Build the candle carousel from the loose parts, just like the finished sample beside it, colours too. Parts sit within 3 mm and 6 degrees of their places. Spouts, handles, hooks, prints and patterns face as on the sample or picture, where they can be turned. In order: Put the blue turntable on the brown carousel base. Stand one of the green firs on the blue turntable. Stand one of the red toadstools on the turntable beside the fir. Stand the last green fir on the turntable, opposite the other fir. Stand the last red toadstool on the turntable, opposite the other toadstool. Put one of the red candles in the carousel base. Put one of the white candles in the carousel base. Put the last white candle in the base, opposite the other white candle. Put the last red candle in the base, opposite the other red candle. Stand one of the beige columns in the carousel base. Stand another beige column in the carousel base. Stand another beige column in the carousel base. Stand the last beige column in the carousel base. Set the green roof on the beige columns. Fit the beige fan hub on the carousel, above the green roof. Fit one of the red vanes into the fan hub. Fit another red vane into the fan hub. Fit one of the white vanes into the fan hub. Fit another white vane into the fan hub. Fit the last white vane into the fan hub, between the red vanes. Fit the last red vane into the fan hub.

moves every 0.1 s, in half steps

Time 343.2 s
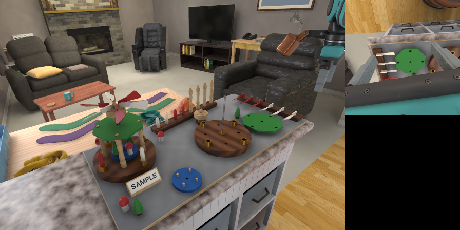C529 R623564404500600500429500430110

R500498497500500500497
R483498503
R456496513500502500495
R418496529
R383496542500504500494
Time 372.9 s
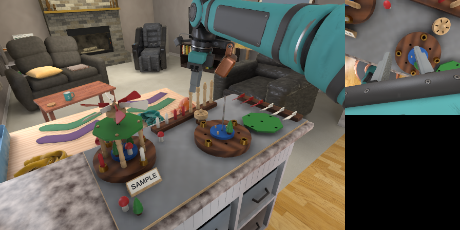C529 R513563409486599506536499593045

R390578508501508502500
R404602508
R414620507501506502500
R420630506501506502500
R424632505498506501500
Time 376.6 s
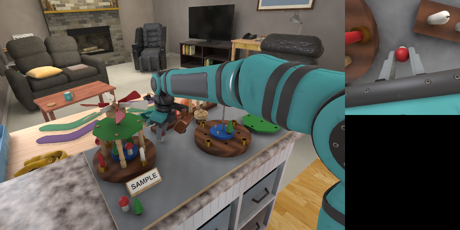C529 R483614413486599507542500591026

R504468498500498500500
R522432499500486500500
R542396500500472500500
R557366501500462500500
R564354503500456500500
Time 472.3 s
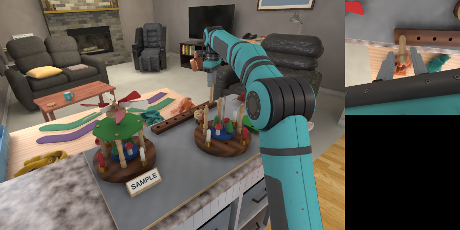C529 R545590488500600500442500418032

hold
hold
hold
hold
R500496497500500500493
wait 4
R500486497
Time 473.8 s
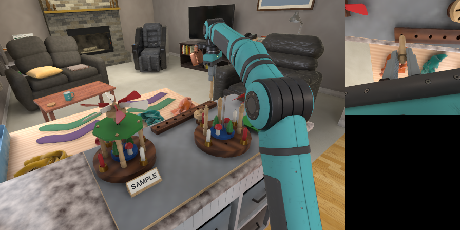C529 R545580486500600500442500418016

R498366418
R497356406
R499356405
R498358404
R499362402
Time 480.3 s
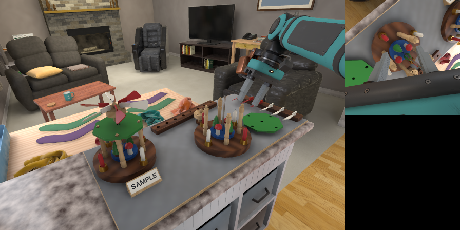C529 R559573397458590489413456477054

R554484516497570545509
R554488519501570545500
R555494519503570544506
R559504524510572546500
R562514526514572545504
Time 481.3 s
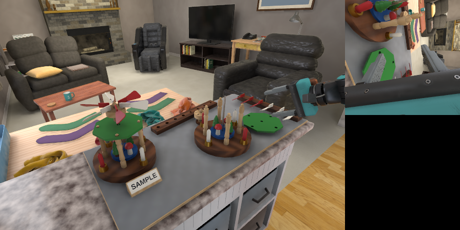C529 R584582408436543563470410530073

R574586522535572527500
R570582518532566521500
R560570512528556516500
R544552508522542511500
R529536505515528505500
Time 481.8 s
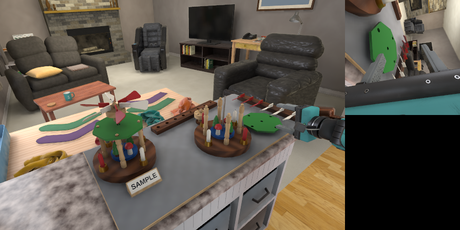C529 R596595411462520590493402518073

R516520502
hold
hold
R501498498500502500500
hold
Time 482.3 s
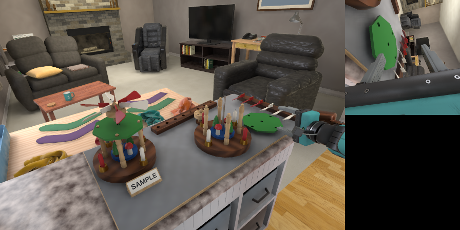C529 R597598412466517593494402516073

hold
hold
R501510498
R501524498
R501538498
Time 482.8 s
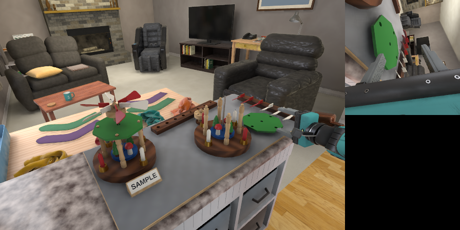C529 R597600412467518593494402517073

R500546500
R498542506
R494536513
R491522520
R492510523
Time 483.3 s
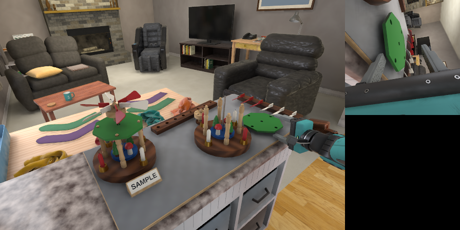C529 R596607414467517593494402517073

R492502525
R490498524
R492498516
hold
hold
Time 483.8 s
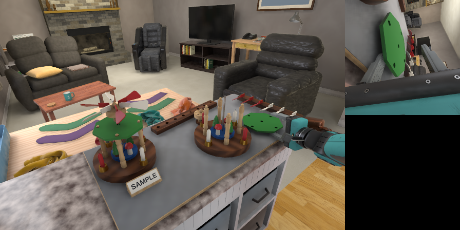C529 R595608418467518593494402517073

R501498498500500500476
hold
hold
hold
R499496497501500498475
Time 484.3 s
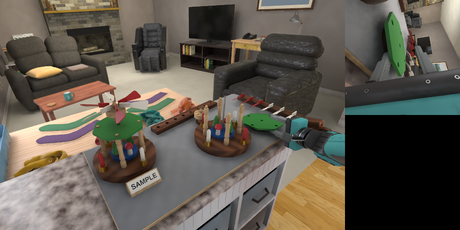C529 R595608418467518593494402517039

hold
hold
R501498498502500501500
R501498498502500501475
hold
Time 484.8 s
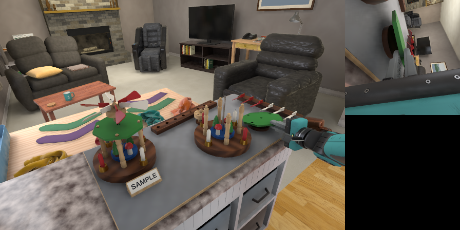C529 R595608418467517593494402516007

hold
R499496497500500500500
hold
hold
hold
hold
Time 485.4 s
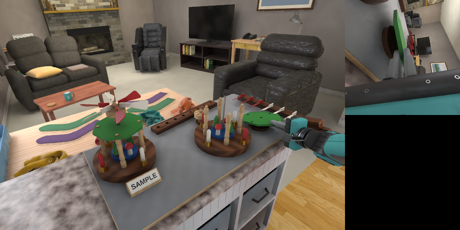C529 R595608418467518593494402517007

R501486496
R501476496
R500456496502498501500
R495440496502494501500
R481412493506478502500
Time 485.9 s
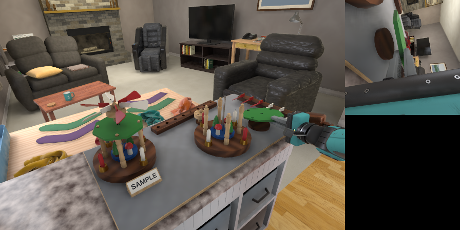C529 R595601418465517592494402516007

R464388487507458503500
R450364480510440506500
R442350473512428508500
R433346467513422510500
R424356461512420511500
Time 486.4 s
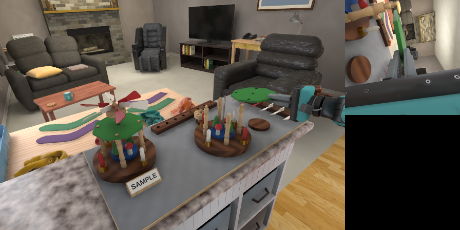C529 R584575415430510570493400507007

R412396456509424511500
R400440453507430512500
R398484455507438510500
R403508457506446511500
R424518464504460509500
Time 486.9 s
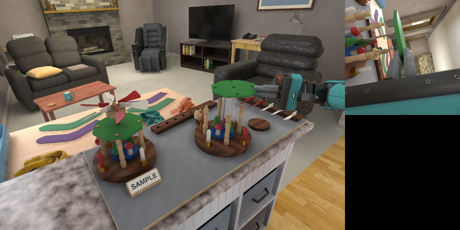C529 R565566407406502534498400500007

R447516473502472508500
R470510482502484504500
hold
hold
hold
hold
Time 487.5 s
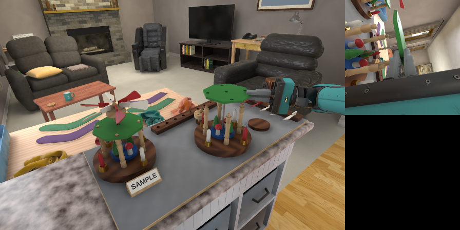C529 R560568404403500525500400499007

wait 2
R498498499
R496502499498498500500
R496508499
R497510499
R499512498
R499512497
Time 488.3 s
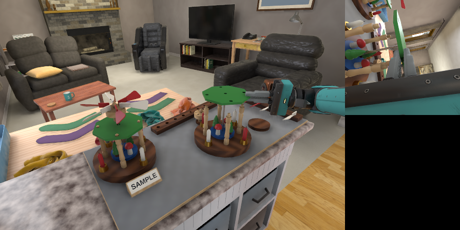C529 R559570405403500524500400500007

R499512497
R499512497
R499512497
R499512497
R500512496
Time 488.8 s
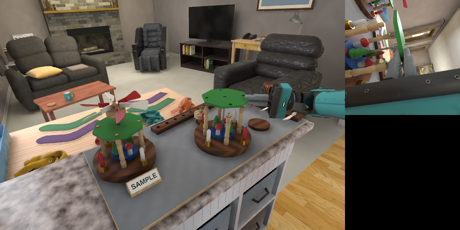C529 R559573405403500524500400500007

R500514496
R500514496
R501512498
R501512498
R501512498
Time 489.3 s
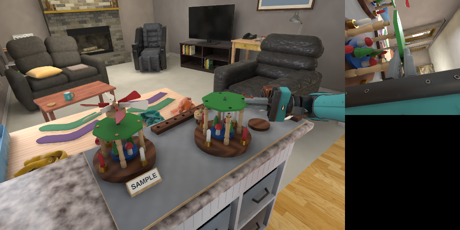C529 R559576405403500524500400500007

R499512497
R499512497
R499512497
R501514496
R501514496
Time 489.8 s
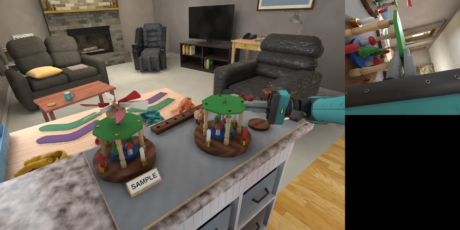C529 R559579405403500524500400500007

R501514497
R500514498
R500516498
R500496498500500498500
hold
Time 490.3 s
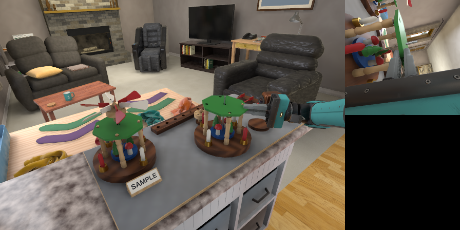C529 R559582405403497524503400500008

R500488496
hold
hold
hold
R500498498500500498500
R500494498500500496500
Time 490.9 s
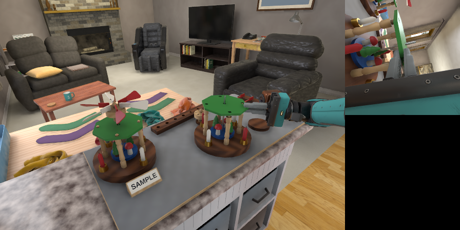C529 R559581405403498524502400500007

R500492498
R500492496500502498500
R500492496500504498500
R501494496500506500500
R500496496
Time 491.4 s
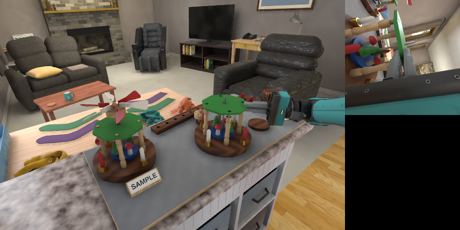C529 R559580405403500526500400500007

R500500497
R500504497
R499508497
R501510496
R500510496
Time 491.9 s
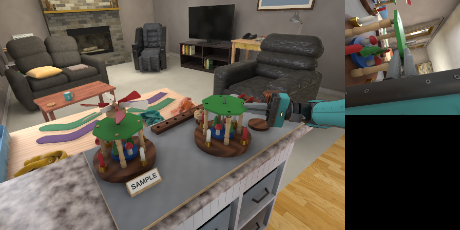C529 R559581404404498527502400500007

R500510498
R500512498
R500498498500500500500
R499494496499500496500
hold
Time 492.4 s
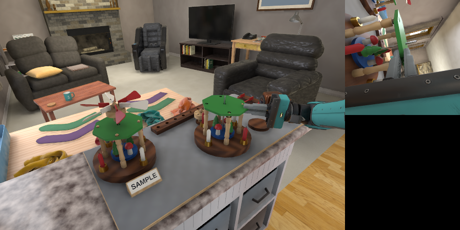C529 R559581404404498527502400500007

R499496496
hold
hold
hold
R500494498499500496500
R500488498
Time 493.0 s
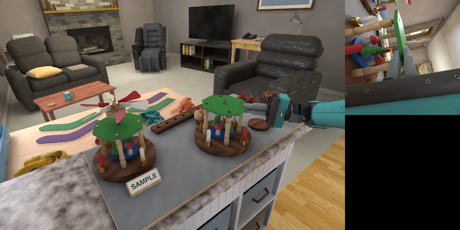C529 R559581404404498527502400500007

R500484498
R500484496
R501486496
R500488497
hold
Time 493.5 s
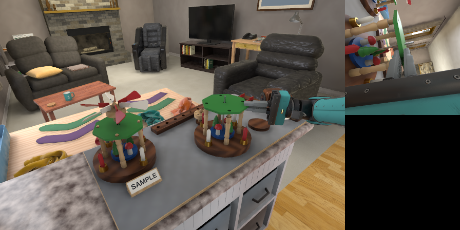C529 R559579404404500527500400500007

hold
hold
hold
hold
hold
hold
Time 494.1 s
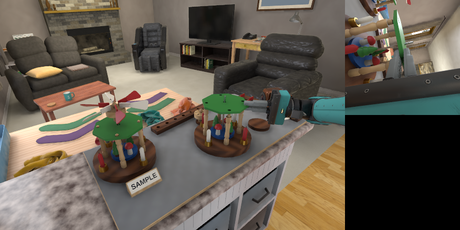C529 R559579405404500527500400500007

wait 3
R499500498
R499504498500502500500
R499508498
R499508496
R500510496
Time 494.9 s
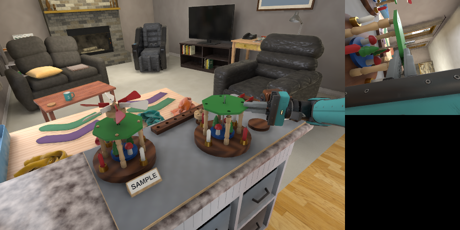C529 R559580405404500527500400500007

R500510496
R500510498
R500510498
R501510498
hold
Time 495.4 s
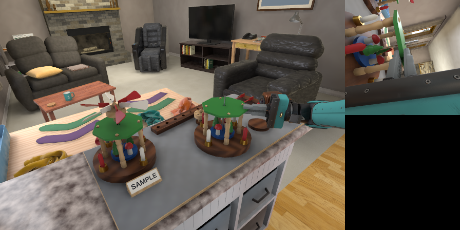C529 R559582405404500527500400500007

hold
R500498497500500500500
hold
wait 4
R500498497500500500515
hold
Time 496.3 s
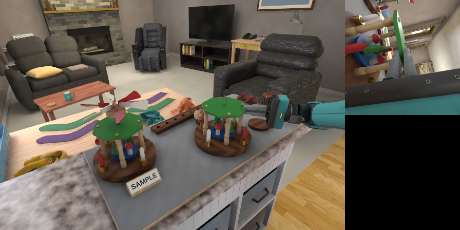C529 R559583405404500527500400500017

hold
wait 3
R510496493
R524496489
R541494485499500498500
R550484483499498494509
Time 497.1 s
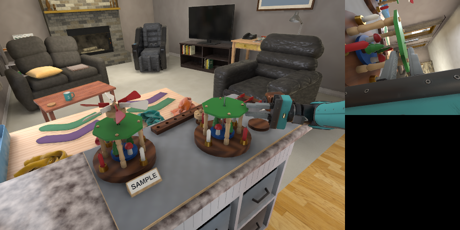C529 R561583404404500528500400500022

R542452485494496481500
R524420489491492465509
R500402500488490451500
R480406517487490443510
R455430542487490439500
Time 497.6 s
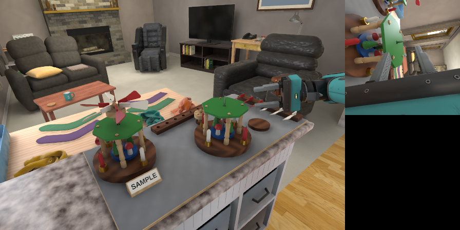C529 R566569403405524522477403506050

R433456564486488435509
R414480582489488435500
R406496594490488435509
R399504599492488436500
R400508601493488436507
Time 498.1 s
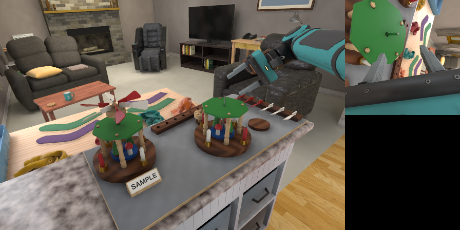C529 R550565419424564510437423510068

R402514598494488436500
R407524591495490436504
R421546582497490438500
R435570571498488438500
R450598556499488438500
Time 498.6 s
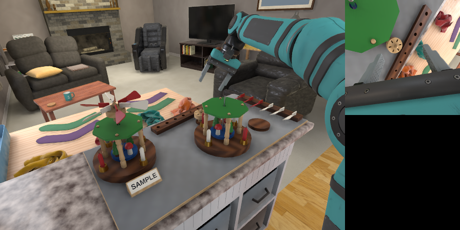C529 R533572437458591502409458506079

R465616544498488438500
R475616531499490444500
R483602523501492452500
R488576514501494464500
R492550510502496476500
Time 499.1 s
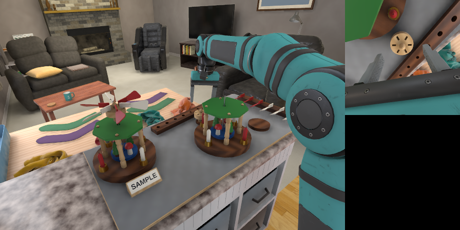C529 R527594445494600500400494500079

R498526504500496486500
hold
R500500498
hold
hold
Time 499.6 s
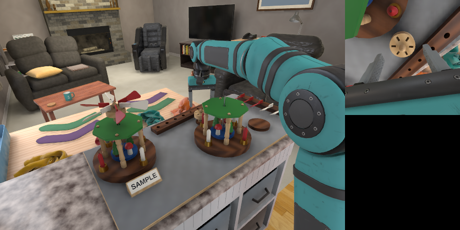C529 R527597446500600499400500498079

R500510498
R500524498
R500546498502502500500
R500562498
R500562496
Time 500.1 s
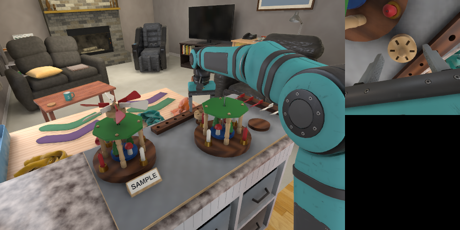C529 R527605446500600500400500499079

R500550496
R500530496
hold
hold
R500498498500500500474
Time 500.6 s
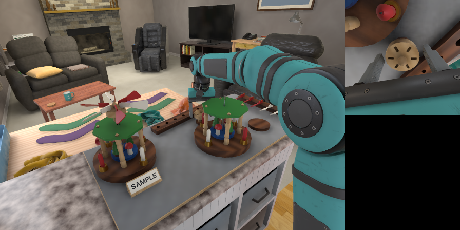C529 R527611445500600500400500499078

hold
hold
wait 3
R500484498
R500470498
R500450498
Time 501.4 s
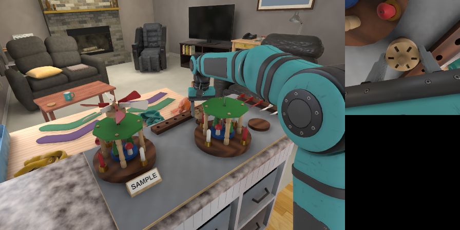C529 R527609446500600500400500499061

R502434496
R504404490500496500500
R506376484500494500500
R508352480500492500500
R511344476500490500500
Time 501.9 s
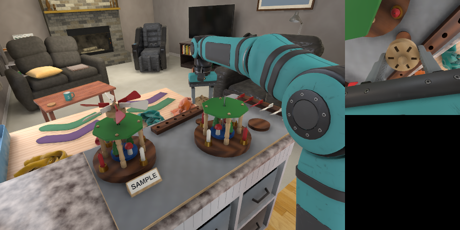C529 R528593445500600500400500497061

R515348469500488500500
R520358457500484500500
R528386438500476500500
R538418417500468500500
R547452393500456500500
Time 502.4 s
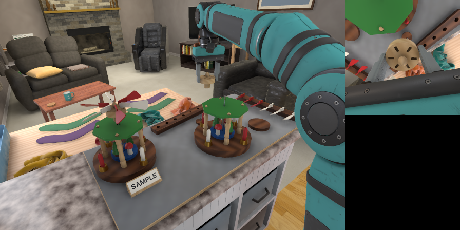C529 R531566437500600500401500486061

R556476376500450500500
R555490379500452500500
R549496396500458500500
R535500426500470500500
R523500449498478499500
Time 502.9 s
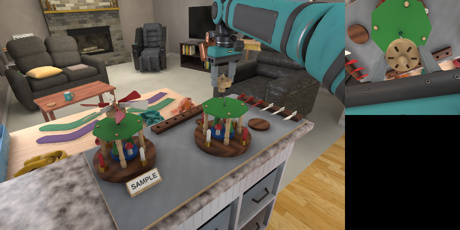C529 R542562415500600501410500456061

R513498471
R507496483
hold
hold
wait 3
R499500497
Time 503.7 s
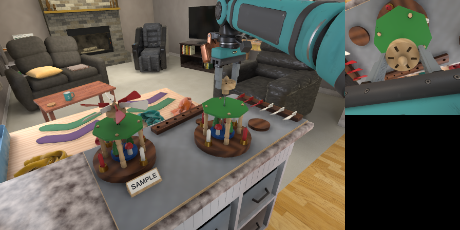C529 R544562411500600500413500450061

R499502497
R499506497
R500510496503500499500
R500510496
R500510496
